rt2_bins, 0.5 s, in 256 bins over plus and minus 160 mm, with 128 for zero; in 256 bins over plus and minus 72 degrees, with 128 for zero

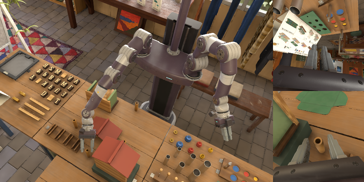R 752 -162 95, 68 40 -61, 51 -86 0, 47. L 348 524 282, 50 58 -65, -76 65 1, 14. Base. Camera 1073 272 1352, -55 -25 -80, -49 87 6

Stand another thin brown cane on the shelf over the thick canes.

0 129 129 128 128 128 128 216 128 128 128 128 128 128 218 128 128 128
